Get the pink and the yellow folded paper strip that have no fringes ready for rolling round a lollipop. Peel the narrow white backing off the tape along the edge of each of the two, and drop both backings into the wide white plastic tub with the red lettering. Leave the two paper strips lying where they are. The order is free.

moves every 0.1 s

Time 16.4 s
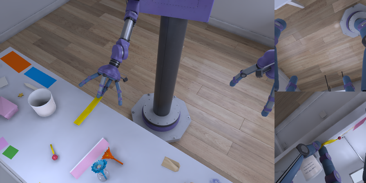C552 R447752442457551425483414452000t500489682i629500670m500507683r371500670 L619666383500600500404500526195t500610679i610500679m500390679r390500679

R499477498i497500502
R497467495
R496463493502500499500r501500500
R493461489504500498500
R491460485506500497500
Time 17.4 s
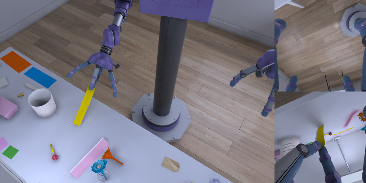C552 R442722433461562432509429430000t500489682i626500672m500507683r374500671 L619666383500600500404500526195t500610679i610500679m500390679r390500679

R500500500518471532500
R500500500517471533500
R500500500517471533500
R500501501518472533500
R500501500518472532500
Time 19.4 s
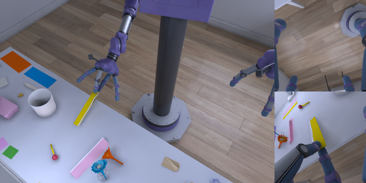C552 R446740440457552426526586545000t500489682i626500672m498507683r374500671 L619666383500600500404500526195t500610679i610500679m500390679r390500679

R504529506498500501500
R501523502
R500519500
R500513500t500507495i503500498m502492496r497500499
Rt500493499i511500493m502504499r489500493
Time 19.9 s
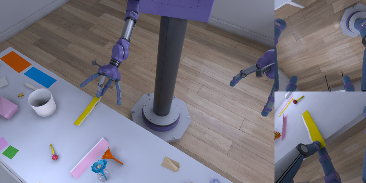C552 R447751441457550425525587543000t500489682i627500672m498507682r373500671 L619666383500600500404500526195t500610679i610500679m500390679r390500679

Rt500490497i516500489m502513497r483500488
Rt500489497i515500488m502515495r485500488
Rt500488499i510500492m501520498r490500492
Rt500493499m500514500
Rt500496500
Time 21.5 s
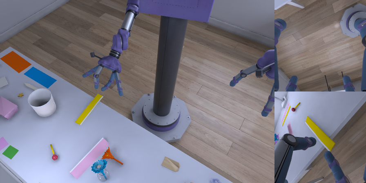C552 R449739445459559430555577532034t500473679i646500658m500527679r354500658 L620666383500600500404500526195t500610679i610500679m500390679r390500679

R493495485497526467500
R492497484497527468500
R492498485498527470500
R492499486499528472500
R492499486500529474500
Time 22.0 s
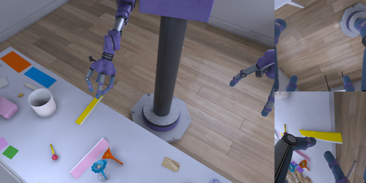C552 R445738437467576444594532489034t500473679i646500658m500527679r354500658 L619666383500600500404500526195t500610679i610500679m500390679r390500679

R492500485501530475500
R492500485501531476500
R492501485502532477500
R492502485503534478500
R491502485503535479500
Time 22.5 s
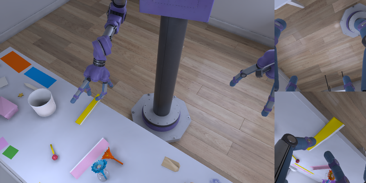C552 R441739430477590462576493436034t500473679i646500658m500527679r354500658 L619666383500600500404500526195t500610679i610500679m500390679r390500679

R492502485504536480500
R491503485505537482500
R492504484506538484500
R492505484507538486500
R492505485507538487500
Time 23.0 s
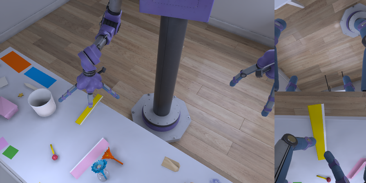C552 R437741423489598483513484402034t500473679i646500658m500527679r354500658 L619666383500600500404500526195t500610679i610500679m500390679r390500679

R492506485508538489500
R492507486509537491500
R494506488507530493500
R495504492505520496500
R498502497503510498500
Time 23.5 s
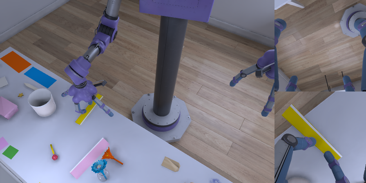C552 R434744417500600500455499411034t500473679i646500658m500527679r354500658 L619666383500600500404500526195t500610679i610500679m500390679r390500679

hold
R500500500
hold
R500500500500501500500
R500501500500504500500
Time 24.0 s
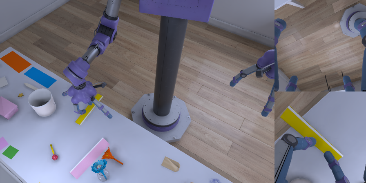C552 R434744416500600501451501413034t500473679i646500658m500527679r354500658 L619666383500600500404500526195t500610679i610500679m500390679r390500679

R500503500499508500500
R500505500499512500500
R499506501500513500500
R499509501500510500500
R500512500500506500500
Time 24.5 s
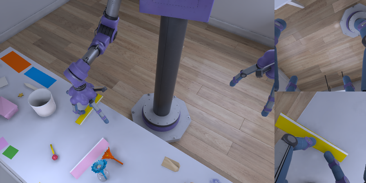C552 R433748417500600500436500424034t500473679i646500658m500527679r354500658 L619666383500600500404500526195t500610679i610500679m500390679r390500679

R501511500
R500507500
R500504500
hold
R501501499500497500500
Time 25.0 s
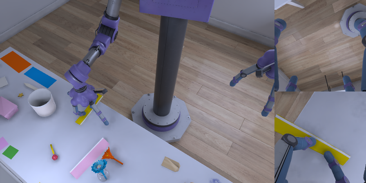C552 R433750416500600500435500424034t500473679i646500658m500527679r354500658 L619666383500600500404500526195t500610679i610500679m500390679r390500679

R503501497500493500500
R504501494500488500500t500501500
R505501492500484500500
R506501491500482500500
R507501490500480500500
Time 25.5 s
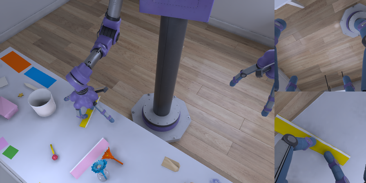C552 R436750413500600500457500410034t500473679i646500658m500527679r354500658 L619666383500600500404500526195t500610679i610500679m500390679r390500679

R507501489500480500500
R507501489500480500500
R507501489500479500500
R507501490500479500500
R507501490500480500500
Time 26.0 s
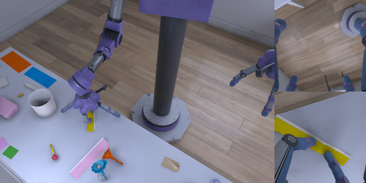C552 R439750407500600501493501400033t500473679i646500658m500527679r354500658 L619666383500600500404500526195t500610679i610500679m500390679r390500679

R507501489500480500500
R507501489500480500500
R507501490500480500500
R507501490500479500500
R507501489500479500500
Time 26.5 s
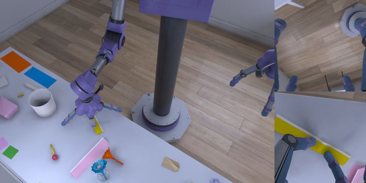C552 R443750402500600501531501405033t500473679i646500658m500526679r354500658 L619666383500600500404500526195t500610679i610500679m500390679r390500679

R507501489499480500500
R508501489499480500500m500501501
R507501490500480500500
R507501489500480500500
R507501490500479500500
